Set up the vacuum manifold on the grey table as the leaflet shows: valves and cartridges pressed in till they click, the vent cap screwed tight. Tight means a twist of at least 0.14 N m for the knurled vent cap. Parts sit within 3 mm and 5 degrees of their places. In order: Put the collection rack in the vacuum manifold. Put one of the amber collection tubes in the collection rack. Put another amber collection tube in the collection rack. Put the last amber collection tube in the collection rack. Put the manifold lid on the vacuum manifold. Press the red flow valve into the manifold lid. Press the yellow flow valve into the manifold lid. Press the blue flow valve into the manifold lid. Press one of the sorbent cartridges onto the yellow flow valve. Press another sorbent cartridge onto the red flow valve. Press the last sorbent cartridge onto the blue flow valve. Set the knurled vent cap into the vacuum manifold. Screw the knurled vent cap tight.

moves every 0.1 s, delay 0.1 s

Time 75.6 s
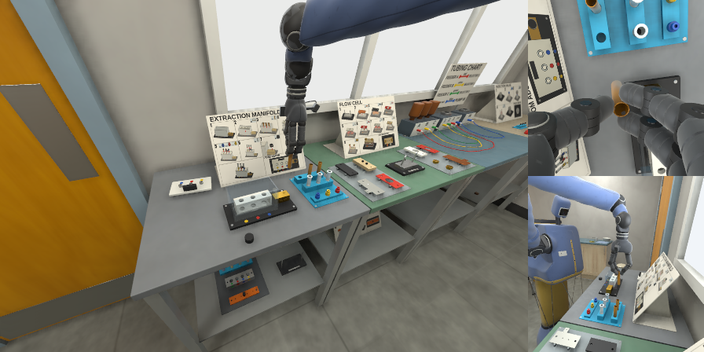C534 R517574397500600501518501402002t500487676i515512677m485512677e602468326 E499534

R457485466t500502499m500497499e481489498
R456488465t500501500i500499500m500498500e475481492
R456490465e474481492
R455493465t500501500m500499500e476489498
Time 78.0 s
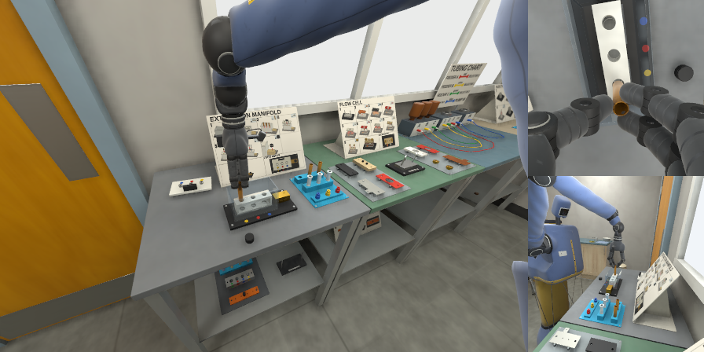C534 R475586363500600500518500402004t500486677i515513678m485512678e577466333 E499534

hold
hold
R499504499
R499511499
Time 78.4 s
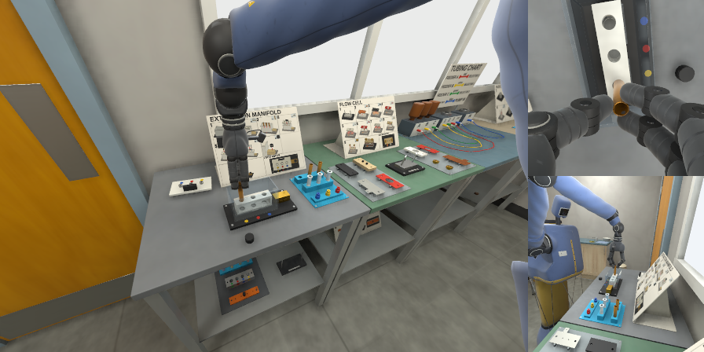C534 R475586363500600500518500402004t500486677i515513678m485512678e577466334 E499534

R499517500
R499518500
R499514500e499507506
R499508499
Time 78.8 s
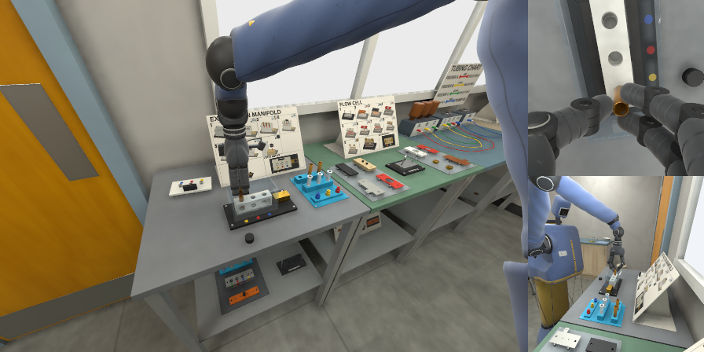C534 R475594364500600500518500402004t500486677i515513678m485512678e576470337 E499534

R499503498
hold
hold
Rm500499500
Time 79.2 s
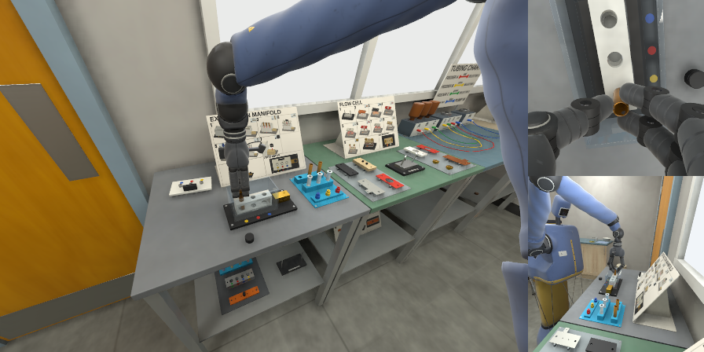C534 R475595364500600500518500402003t500486677i515512677m485512678e576470338 E499534

Rt500500499m500499500
Rt500499500i500501500m500501500
Rt500497500i500503500m500502500
Rt500496501i500504500m500504500
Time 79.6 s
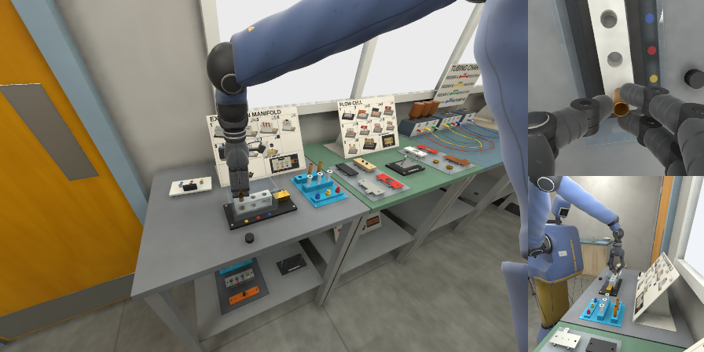C534 R475595364500600500518500402004t500486676i515512677m485513678e576470338 E499534

Rt500494501i500506501m500505500
Rt500491501i500510501m500507500
Rt500490501i500512502m500505500
Rt500489501i500513502m500502500
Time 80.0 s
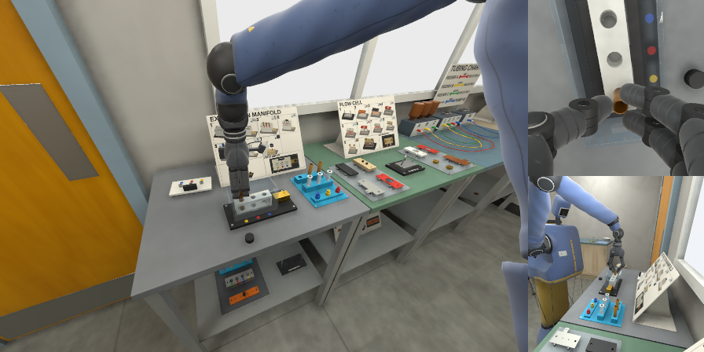C534 R475595364500600500518500402008t500485675i515513676m485519678e576470338 E499534

Rt500489502i500514503
R499500500t500488503i500514503
R499493500t500488503i500513503
R499484500t500488503i500513503
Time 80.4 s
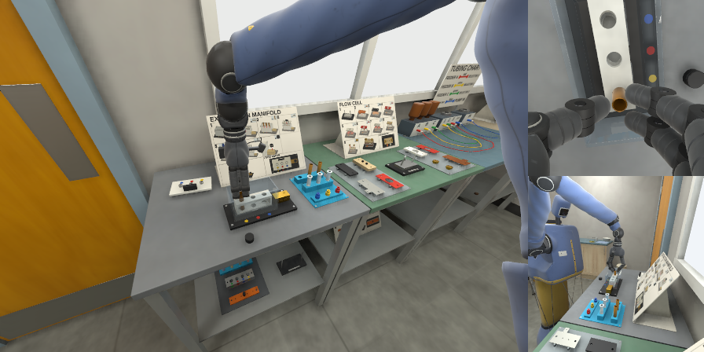C534 R475594364500600500518500402014t500483675i515519677m485520678e576470338 E499534

R501475501t500493503i500504502
R506471505t500501500i500496499m500498499
R520474514t500509497i500491497m500495498e518490487
R534481524t500511496i500490497m500494498e526494488
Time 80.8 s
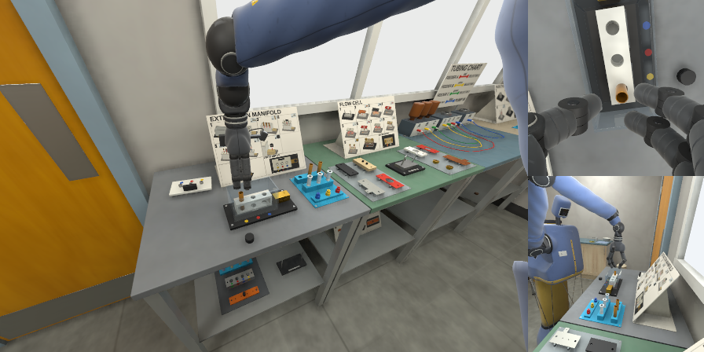C534 R477584365500600500518500402024t500476677i515526679m485519678e578466333 E499534

R542489529t500501500i500499500m500501500e529499490
R544494531t500500501i500499500m500501500e528503492
R544497532t500496502i500500501m500504501e526505494
R544498532t500498501e524505495
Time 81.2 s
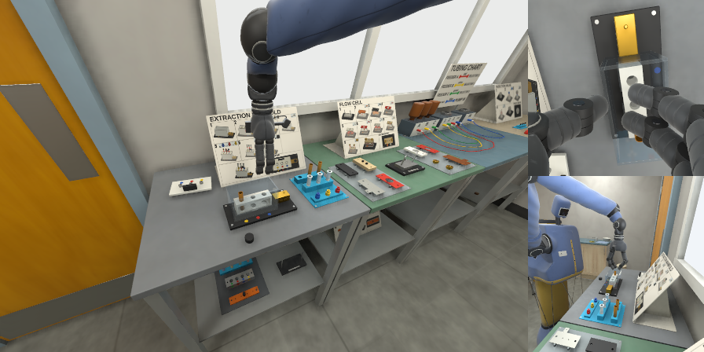C534 R495580378499600500518500402016t500481676i515521677m485517677e590465328 E499534

R545500532m500502501e522506496
R544502531e520506497
R544504531e518507498
R544505532e517508499
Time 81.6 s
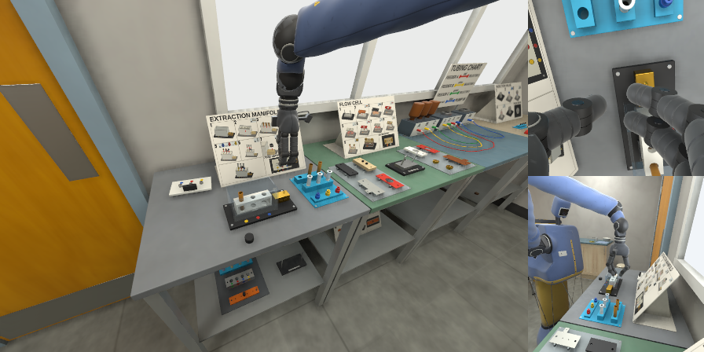C534 R515581392499600499518499402018t500479676i515520678m485519678e600468326 E499534

R544507532e515510501
R543509531e514511503
R542513529e512513504
R538516527
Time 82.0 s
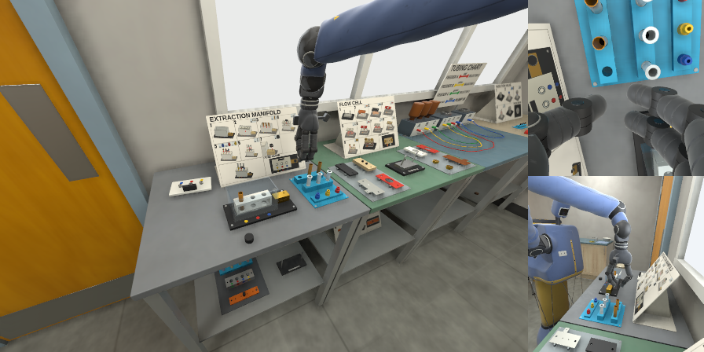C534 R534585406499600499518499402018t500479676i515520678m485519678e607471326 E499534

R527517519e512520510
R514514510e514523512
R505508503e509517509
Re503508504
